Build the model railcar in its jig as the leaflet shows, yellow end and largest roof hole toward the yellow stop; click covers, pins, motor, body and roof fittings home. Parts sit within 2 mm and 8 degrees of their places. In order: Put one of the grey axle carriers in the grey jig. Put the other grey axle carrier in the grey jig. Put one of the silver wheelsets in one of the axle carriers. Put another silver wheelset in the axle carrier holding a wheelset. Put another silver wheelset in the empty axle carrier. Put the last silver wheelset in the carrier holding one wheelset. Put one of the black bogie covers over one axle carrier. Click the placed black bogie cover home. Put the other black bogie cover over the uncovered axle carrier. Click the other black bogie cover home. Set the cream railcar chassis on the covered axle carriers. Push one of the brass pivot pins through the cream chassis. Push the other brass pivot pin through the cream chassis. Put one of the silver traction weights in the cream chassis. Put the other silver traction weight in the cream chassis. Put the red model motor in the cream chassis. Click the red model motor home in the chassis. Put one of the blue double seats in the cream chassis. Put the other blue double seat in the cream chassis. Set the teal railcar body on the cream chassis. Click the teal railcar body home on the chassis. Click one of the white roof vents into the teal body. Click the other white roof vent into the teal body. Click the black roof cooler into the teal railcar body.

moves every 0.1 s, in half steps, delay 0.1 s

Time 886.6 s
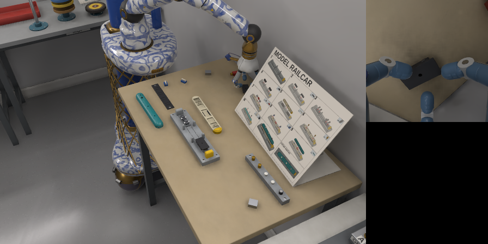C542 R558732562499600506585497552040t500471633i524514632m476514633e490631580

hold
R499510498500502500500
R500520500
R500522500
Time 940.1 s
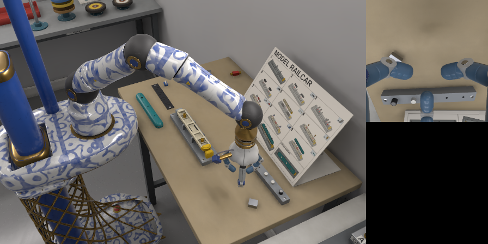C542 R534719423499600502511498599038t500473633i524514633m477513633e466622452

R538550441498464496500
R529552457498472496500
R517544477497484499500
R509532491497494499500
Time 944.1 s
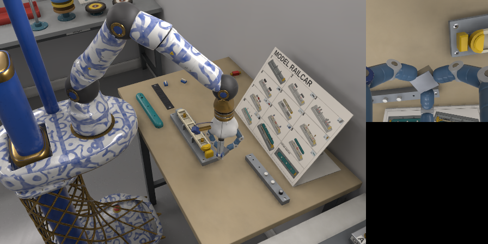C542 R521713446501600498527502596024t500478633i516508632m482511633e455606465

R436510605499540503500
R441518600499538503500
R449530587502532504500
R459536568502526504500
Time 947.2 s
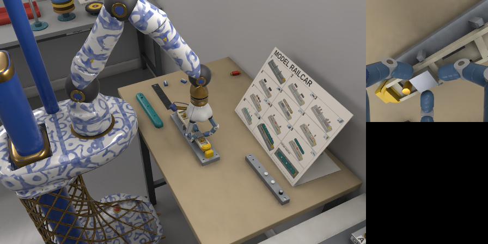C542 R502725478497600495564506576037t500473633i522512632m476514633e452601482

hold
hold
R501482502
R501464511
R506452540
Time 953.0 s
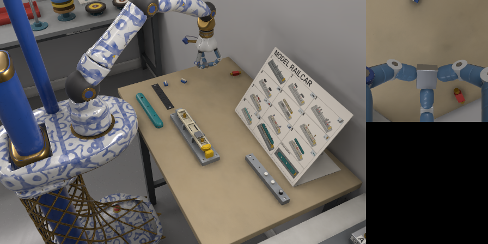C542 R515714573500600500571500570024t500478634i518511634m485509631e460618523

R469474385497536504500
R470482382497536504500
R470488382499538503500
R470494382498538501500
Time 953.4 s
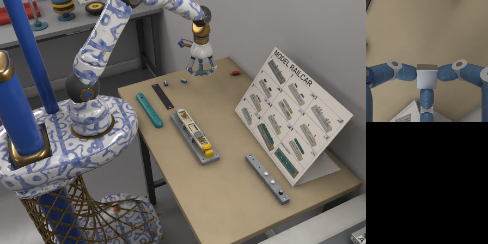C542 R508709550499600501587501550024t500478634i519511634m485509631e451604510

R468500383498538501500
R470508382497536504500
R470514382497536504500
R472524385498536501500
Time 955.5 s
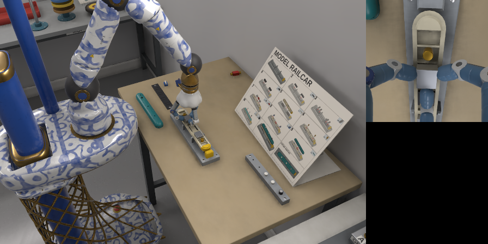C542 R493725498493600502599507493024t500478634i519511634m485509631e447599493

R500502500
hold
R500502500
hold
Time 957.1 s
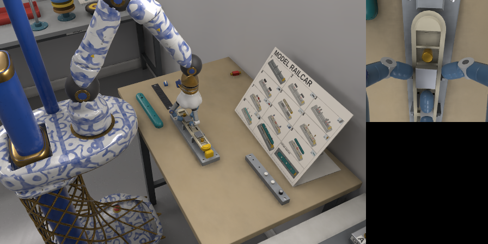C542 R493725498493600502599507493039t500473632i525514633m477513632e448599493

Ri499500500
Ri498499500
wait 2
R501482502
R505464509500502500500t500502500i498499500m502499500
R517452532500508496500t500505500i499500500m504498500
R533452557502512492500i501500500
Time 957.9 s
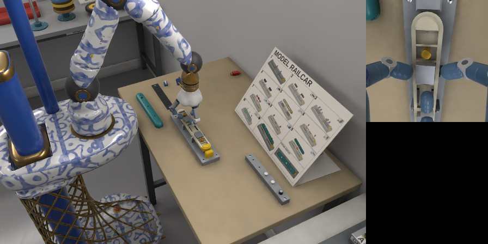C542 R494722499493600502599507492037t500473632i523514633m477513632e445598493

R548460583502518487500t500500499i498499499m501499500
R557472597503522485500t500500499i495497498m502498498
R562480605505522484500t500501500i496498500m501499500
R563486607507522483500t500501501i499499500m502499500
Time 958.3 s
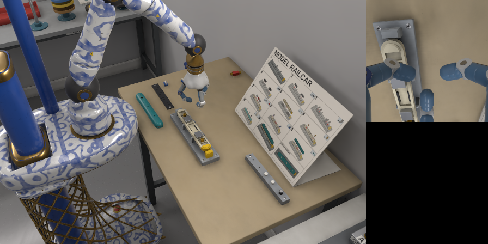C542 R503714514501600503598499480031t500476631i521512632m480511632e443597499

R563492607508524482500i500500501m500500501
R561498608508524482500i498499500m501500500
R562502610511522483500t500502499i496498499m503499499
R563506607511522483500t500501500i500500501m499501500
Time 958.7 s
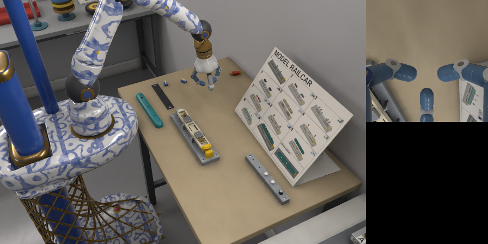C542 R517712536513599505592489463028t500477632i519511632m482510632e447602509

R563510607511524483500m499501501
R563514607511522483500m498501501
R563520607513522482500i501500500
R563526604513522482500
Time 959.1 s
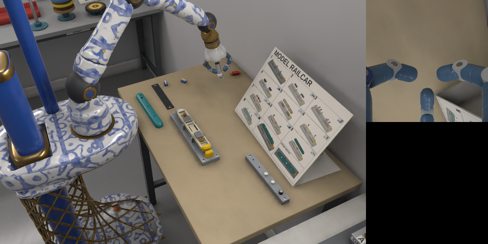C542 R531713559525596508583483448027t500478632i519511633m481511632e453611522

R561534604513520482500
R556544599514518483500
R547554582511516487500
R536558558509512488500
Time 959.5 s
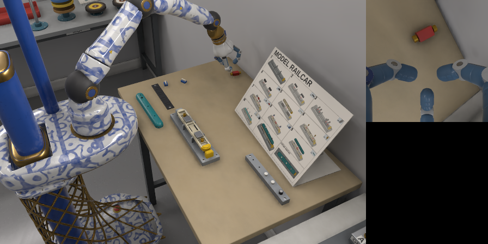C542 R544720580537592511572479434028t500478632i519511633m481511632e458627536

R522550531
R509536513504502495500
R504520503
hold
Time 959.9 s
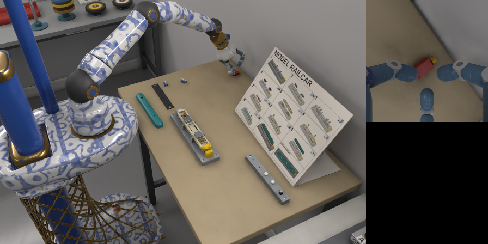C542 R549730589542590512567478429028t500478632i519511633m481511632e460639542

hold
hold
hold
hold
R500510500500504500500
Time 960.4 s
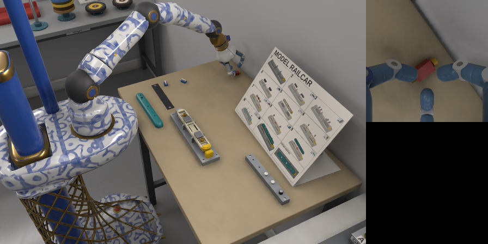C542 R550731589542590513567478429028t500478632i519511633m481511632e460639543

R501520502500506500500
R501524502
R500522500
R500518500
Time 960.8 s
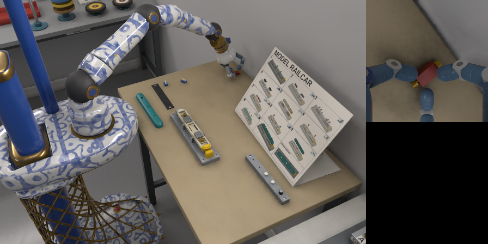C542 R550735589543590511565478427028t500478632i519511633m481511632e461642544

R500512500
hold
hold
hold
Rt500506500i495498500m504497500
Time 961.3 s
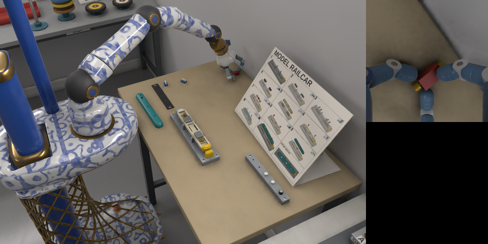C542 R550737589543590511565478427028t500478632i520511632m481511632e461643544

Rt500510500i490495500m509495500
Rt500501499i497499499m502499499
Rt500501498i495497497m503498497
R500504500t500501497i496497496
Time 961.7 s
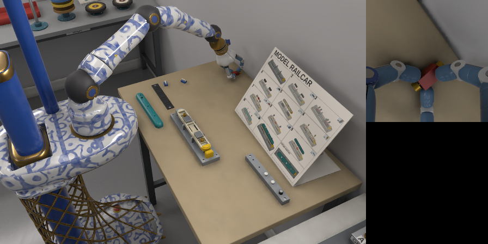C542 R550737589543589512565478427022t500482633i517510633m484509633e461643544

Rt500504499i495497498m504497498
Rt500504499i496498499
Ri498499500
Rm504496497
R496502500t500503498
R487500498
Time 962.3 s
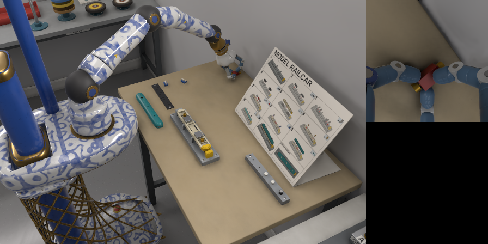C542 R550737589543590512565478427019t500483633i515509631m484510633e461643544

R474500494m504495497
R459500492
R448500492i500500501m503496497
R440500490
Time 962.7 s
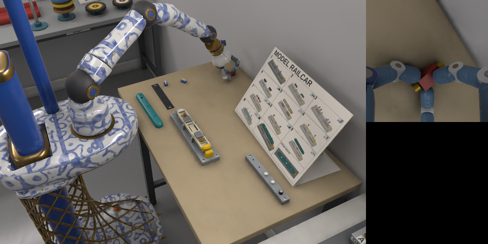C542 R543737588543589512565478427019t500482633i515509631m484510633e458639545

R440498490m503495497
R442498490498502501500
R453500494m504495497
R467502493i498499499m503495497
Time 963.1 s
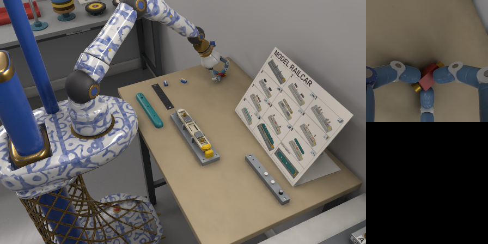C542 R531737586543589511565478427019t500482633i515509632m484510632e449631546

R482502496i499499500m503496498
hold
Rt500503498
R500500500i499499499
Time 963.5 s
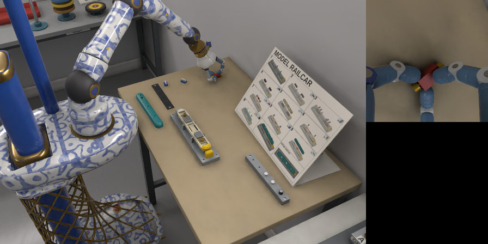C542 R528737585543590511564478427019t500482633i514509632m484509633e446629547

Ri498499499m504496497
Rt500502499i499499500m502498499
Rt500500501i500500501m500499500
Rt500499500i501501500m499500500
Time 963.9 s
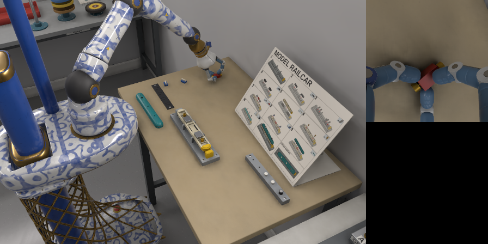C542 R528737585543590511564478427019t500482633i514508631m484509633e446629547

Rt500498500i502501501m498501500
Rt500497499i503502500
Rt500497500i503502501m498502500
Ri503502500m499501500
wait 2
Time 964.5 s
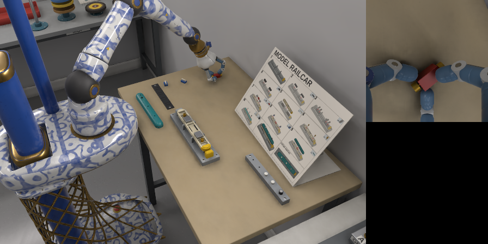C542 R528737586543590511564478427027t500478633i518511632m481511633e446629547

Ri501500501
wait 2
R500486500
R500474500
R500470500502504504500e505482484
R502476499503510510500t500498500i502501500m498501500e516488482
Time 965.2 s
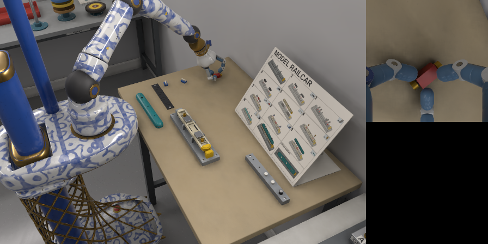C542 R528734586543590511564478427027t500478633i519511633m481511633e446627546

R505484497503522523500t500496500i504502500m496502500e526504486
R505488497505534534500i503502500e539520488
R508492498502544542500
R507496496500548546500
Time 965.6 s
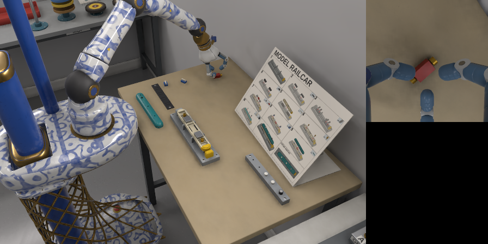C542 R528730585531595508555489417034t500475633i522512633m479513633e450628543

R505502497497544540500
R505508497498536533500
R504510498498524522500
R502510499498514513500
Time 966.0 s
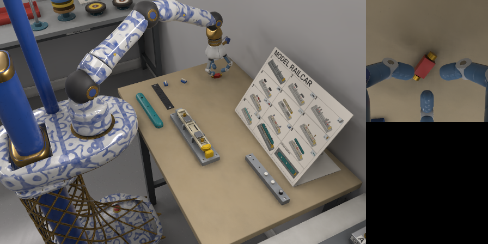C542 R528730585505600501529500404036t500474633i522513633m478513633e461640542

R500506500498506505500
R500504500
hold
hold
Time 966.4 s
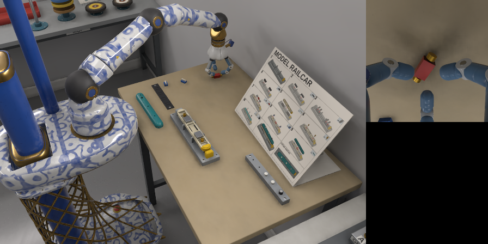C542 R528732584499600500522500403036t500474633i522513633m478513633e464645542

R500508500
R500518500
R500522500
R500518500
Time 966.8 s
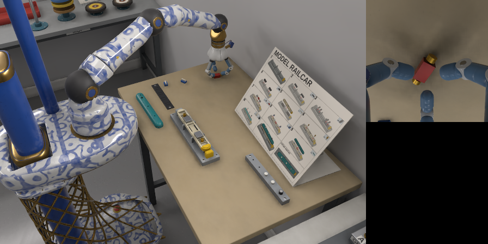C542 R528734584499600500522500403036t500474633i522513633m478513633e464646542

R500514500
R500510500
R500506500
hold
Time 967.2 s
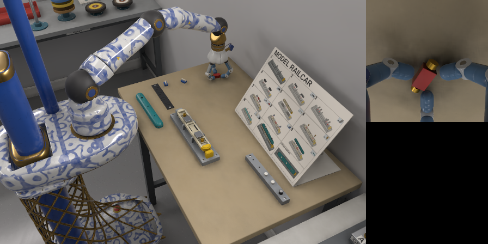C542 R528737585499600500522500403036t500474633i522513633m478513633e465647543

hold
Rt500507500i495497500m505497500
hold
Rm505497500
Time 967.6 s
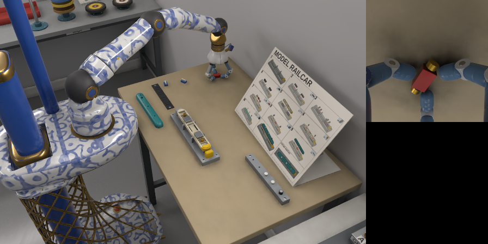C542 R528737585499600500522500403030t500478633i520512633m480512633e465648543

Rt500504500i495497500m505497500
Rt500500499i498499499m502499499
Rt500502497i495497496m504497496
Rm505497496
Rt500504498i496497498
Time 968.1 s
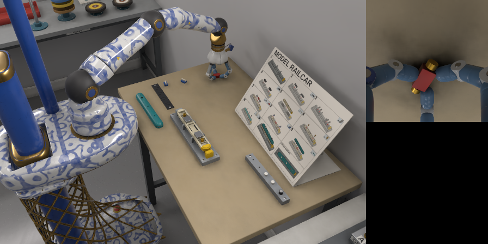C542 R528737585499600500522500403024t500480633i517510633m483510633e465648543

Rt500503499i499498500m502498499
hold
Rm501497499
Ri500498500m501496499
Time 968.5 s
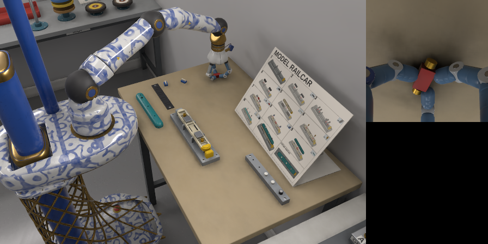C542 R528737585499600500522500403022t500480633i515509632m484510632e465648543

hold
R499490498
R500470496500498500500
R496448484500492500500
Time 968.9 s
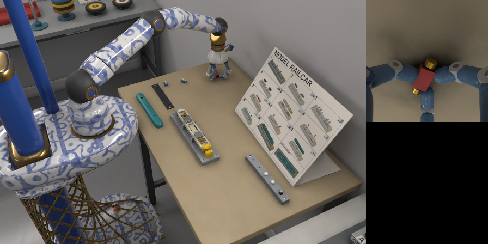C542 R528737584499600500522500403022t500480633i515509632m484510632e465647543

R491430462500482500500
R483426439500470500500t500504498m501496499
R477434419500460500500t500505497m502496498
R473448408500456500500i499497499m502495498
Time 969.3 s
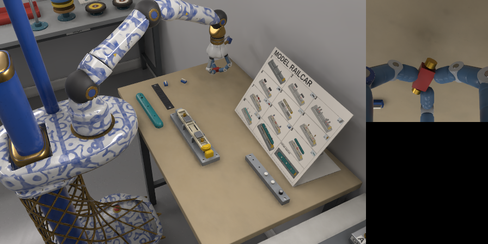C542 R526724577499600500535501406022t500480633i515509632m484510632e461633538

R472460402500454500500
R472468399500452500500t500504498
R472476399498450501500
R471482397498450501500i500497499
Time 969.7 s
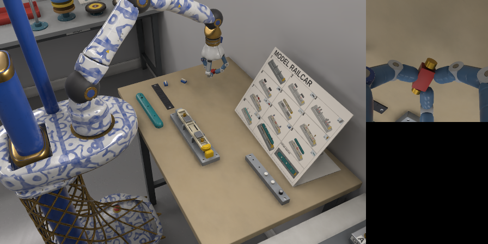C542 R520715558500600502563501423022t500480633i515509632m484509632e455615525

R470486398498450501500
R471488397500450500500
R471492397500450500500
R471496397500450500500
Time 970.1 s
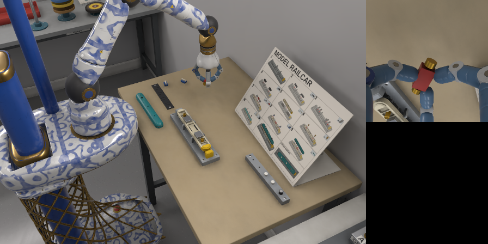C542 R514712537500600503587501450022t500480633i515509632m484509632e450605512

R470500398498450501500
R471504397499452503500
R472508399499452503500
R472514399499450503500
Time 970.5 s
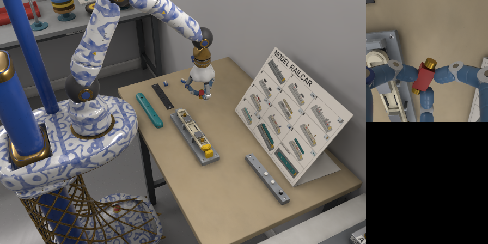C542 R507712516500600504599501484022t500480633i515509632m484509632e445599500

R472520402501450502500
R474526410501456502500
R480532425500464500500
R485534447498474501500
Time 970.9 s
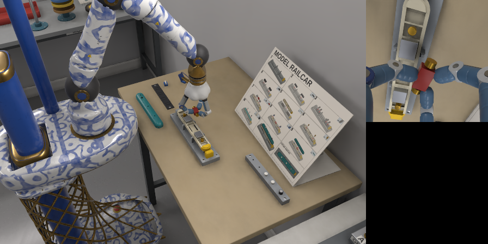C542 R501716496498600505598501518022t500480633i515509632m484509632e444597491

R491532471498486501500
R496522488498494501500
Rt500503498i501498500m501497499
hold
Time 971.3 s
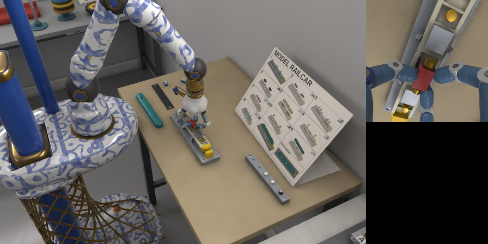C542 R499722489497600505595502531022t500480633i515509632m484509632e447598488

hold
R502504499t500504498
R502508499501498497500
R500508500
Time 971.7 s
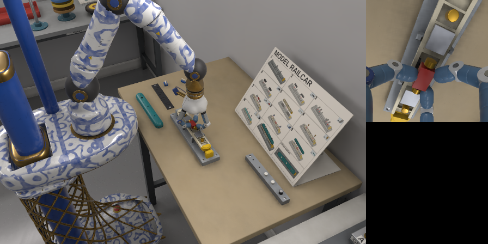C542 R499723488497600504595502531022t500479633i516509632m484509632e448599488

R500506500
R500506500
R500506500
R500504500
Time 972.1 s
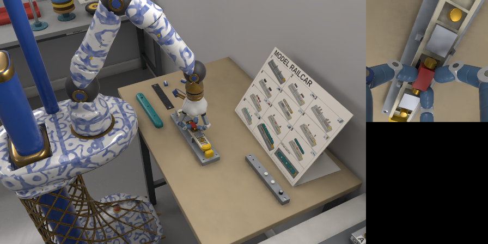C542 R499724488498600504595501532022t500479633i516509632m484509632e449599487

R500504500
hold
hold
hold
